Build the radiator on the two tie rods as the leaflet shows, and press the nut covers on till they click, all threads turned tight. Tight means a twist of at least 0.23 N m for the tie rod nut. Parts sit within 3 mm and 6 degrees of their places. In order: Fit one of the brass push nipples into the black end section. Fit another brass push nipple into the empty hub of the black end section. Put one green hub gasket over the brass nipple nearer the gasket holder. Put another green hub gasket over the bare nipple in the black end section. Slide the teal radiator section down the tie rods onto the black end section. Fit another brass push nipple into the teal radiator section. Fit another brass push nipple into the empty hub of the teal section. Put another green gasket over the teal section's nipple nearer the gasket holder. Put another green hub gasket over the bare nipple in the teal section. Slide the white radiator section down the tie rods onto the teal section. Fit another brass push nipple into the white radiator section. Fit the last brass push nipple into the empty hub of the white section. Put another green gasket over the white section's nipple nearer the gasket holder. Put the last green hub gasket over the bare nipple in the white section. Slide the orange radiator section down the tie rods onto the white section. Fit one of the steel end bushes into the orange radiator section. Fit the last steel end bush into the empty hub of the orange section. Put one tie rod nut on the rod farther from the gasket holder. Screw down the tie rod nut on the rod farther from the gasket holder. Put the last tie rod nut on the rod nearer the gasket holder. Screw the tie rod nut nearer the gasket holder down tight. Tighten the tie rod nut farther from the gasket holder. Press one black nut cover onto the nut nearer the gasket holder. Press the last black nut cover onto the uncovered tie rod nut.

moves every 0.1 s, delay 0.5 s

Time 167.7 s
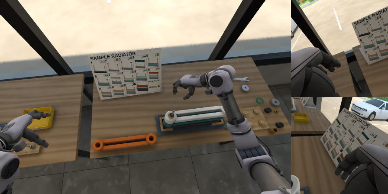C564 R541661331478594474421498561040t515519624i523575626m505574625r489540566l473537560e597638255 L401634280519598506530500405096t515512623i526395624m505394625r484394622l460398603e402635187 E483564

B481433499
B482436499
B483439500
B485446500
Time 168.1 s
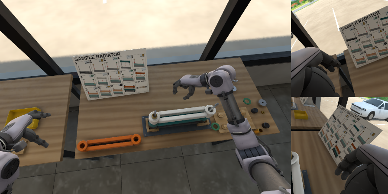C564 R541661331478594474421498561040t515519624i523575626m505574625r489540566l473537560e594638255 L401634280519598506530500405096t515512623i526395624m505394625r484394622l460398603e400635187 E483564

B487455500
B490464500
B493474500
B496485500
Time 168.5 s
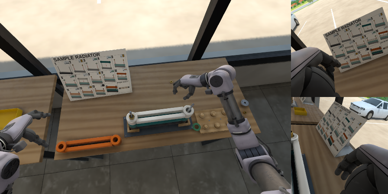C564 R541661331478594474421498561040t515519624i523575626m505574625r489540566l473537560e594638255 L401634280519598506530500405096t515512623i526395624m505394625r484394622l460398603e400635187 E483564

hold
hold
hold
hold
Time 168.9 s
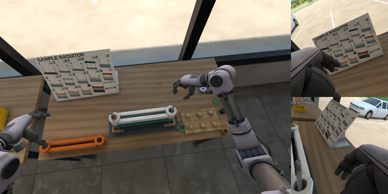C564 R541661331478594474421498561040t515519624i523575626m505574625r489540566l473537560e595638255 L401634280519598506530500405096t515512623i526395624m505394625r484394622l460398603e401635187 E483564

hold
hold
R512506495500496500500
R525512489499492500500
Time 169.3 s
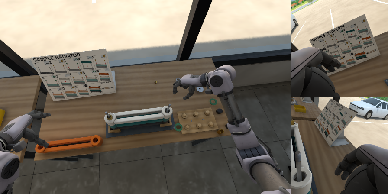C564 R541661331477594474421498561040t515519624i523575626m505574625r489540566l473537560e594638255 L401634280519598506530500405096t515512623i526395624m505394625r484394622l460398603e400635187 E483564

R537517484499490500500
R541518482499488500500
R543520480498487500500
R544520480498487500500
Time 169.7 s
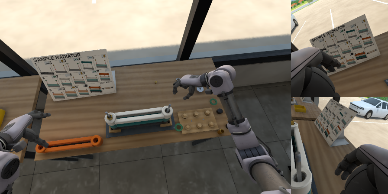C564 R541661331478594474421498561040t515519624i523575626m505574625r489540566l473537560e596638255 L401634280519598506530500405096t515512623i526395624m505394625r484394622l460398603e400635187 E483564

R544521480499487500500
R543520481499487500500
R542520481498487500500
R543520481498487500500
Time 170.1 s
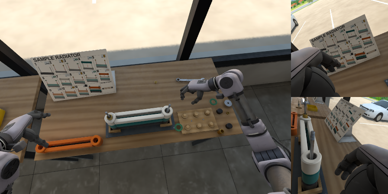C564 R554667325482594470413499550040t515519624i523575626m505574625r489540566l473537560e607632252 L401634280519598506530500405096t515512623i526395624m505394625r484394622l460398603e400635187 E483564

R543520480499486500500
R543520480499486499500
R542520481499487499500
R543520481498487499500
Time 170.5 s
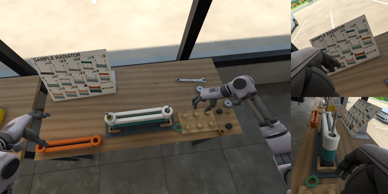C564 R573676317487593466405499533040t515519624i523575626m505574625r489540566l473537560e618624249 L401634280519598506530500405096t515512623i526395624m505394625r484394622l460398603e400635187 E483564

R543520480498487500500
R541520481499487500500
R536518483499488499500
R527513488499491499500
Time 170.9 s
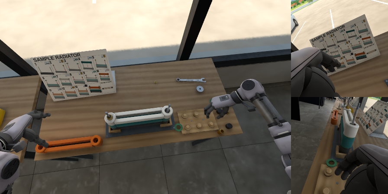C564 R591684308494592462401499514040t515519624i523575626m505574625r489540566l473537560e621621249 L401634280519598506530500405096t515512623i526395624m505394625r484394622l460398603e400635187 E483564

R515507493499495499500
hold
hold
hold
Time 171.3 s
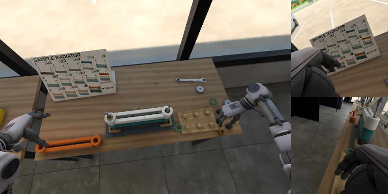C564 R609692300501592460400499496040t515519624i523575626m505574625r489540566l473537560e620621250 L401634280519598506530500405096t515512623i526395624m505394625r484394622l460398603e400635187 E483564

hold
R491508499
R483517497
R480523496
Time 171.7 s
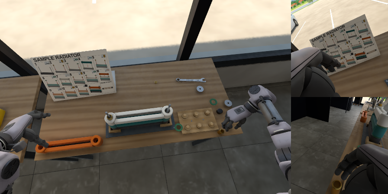C564 R617696297505591459401500487040t515519624i523575626m505574625r489540566l473537560e618622252 L401634280519598506530500405096t515512623i526395624m505394625r484394622l460398603e400635187 E483564

R485524497
R492523499
R497519500
R499511500
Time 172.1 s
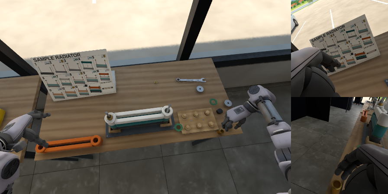C564 R616697297505591459401500487040t515519624i523575626m505574625r489540566l473537560e617623252 L401634280519598506530500405096t515512623i526395624m505394625r484394622l460398603e400635187 E483564

hold
hold
Rt500502500i500497500m500498500
Rt500505500i499494500m500495500
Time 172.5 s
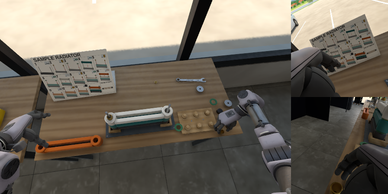C564 R610707295505591459401500487040t515519624i523575626m505574625r489540566l473537560e610629253 L401634280519598506530500405096t515512623i526395624m505394625r484394622l460398603e400635187 E483564

Rt500505500i499494500m500495500
Rt500504500i499494500m500495500
Rt500504500i499493500m500495500
Rt500504500i499493500m500495500
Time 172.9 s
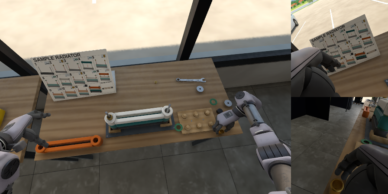C564 R609709295505591459401500487040t515519624i523575626m505574625r489540566l473537560e608630254 L401634280519598506530500405096t515512623i526395624m505394625r484394622l460398603e400635187 E483564

Rt500504500i499493499m500495500
Rt500502500i500497499m500495500
Rt500499500i500499499m500495500
Rm500497500
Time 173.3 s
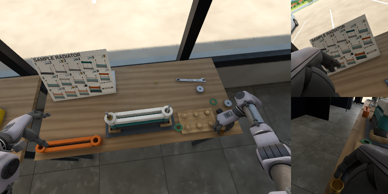C564 R609709295505591459401500487028t515524624i522567626m505568625r489540566l473537560e608630254 L401634280519598506530500405096t515512623i526395624m505394625r484394622l460398603e400635187 E483564

Rt500508498i500496499m500499499
Rt501514497i499494499m500497498r500500497l500500498
R500499500
R500493500m500495498r500500497l500500497
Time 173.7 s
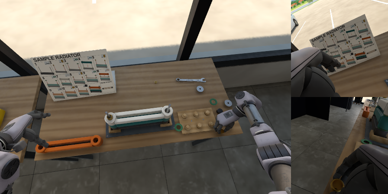C564 R609709295505591459401500487021t515526625i522562626m505562626r489540566l473537560e608630254 L401634280519598506530500405096t515512623i526395624m505394625r484394622l460398603e400635187 E483564

R500485500i499493498r500500497
R498473502l500500498
R493464504500502500500r500500497l500500498
R481462506500506500500t502513497i499493498m500494498r500501497l500500498
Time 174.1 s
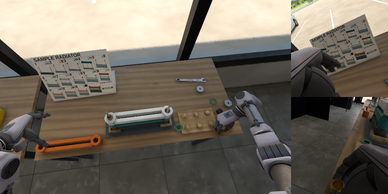C564 R609709295505591459401500487019t515528624i522561626m505562625r489540564l473537558e608630254 L401634280519598506530500405096t515512623i526395624m505394625r484394622l460398603e400635187 E483564

R469464508500510501500t502514496i499492497m500494497l500501498
R461467511500512501500t502515496r500501498l500501498
R459468512500513501500m500494497r500501498l500501498
R459470513500513501500l500501498
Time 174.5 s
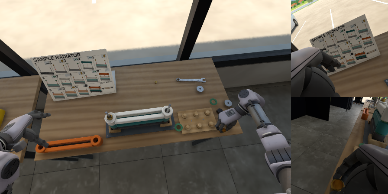C564 R609701296506591460401500487019t515528624i522561626m505562625r489540561l473537556e613628251 L401634280519598506530500405096t515512623i526395624m505394625r484394622l460398603e400635187 E483564

R459470513500513501500
R458470513500513501500
R458469513500513501500r500501499l500501499
R459469513500513501500
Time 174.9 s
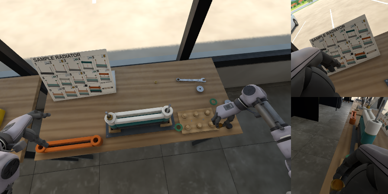C564 R596687299501591459400501501018t515528624i522561625m505561625r488541557l473538553e623620246 L401634280519598506530500405096t515512623i526395624m505394625r484394622l460398603e400635187 E483564

R459469513500513501500
R459470512500513501500
R458470512500513500500
R458469513500513500500
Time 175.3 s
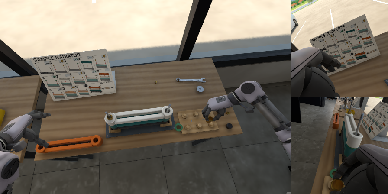C564 R578674304493591460402501519018t515528624i522561625m505561625r488542556l472539551e626616245 L401634280519598506530500405096t515512623i526395624m505394625r484394622l460398603e400635187 E483564

R459470512500513500500
R460470512500513501500
R460471511500512501500
R465474510500510500500
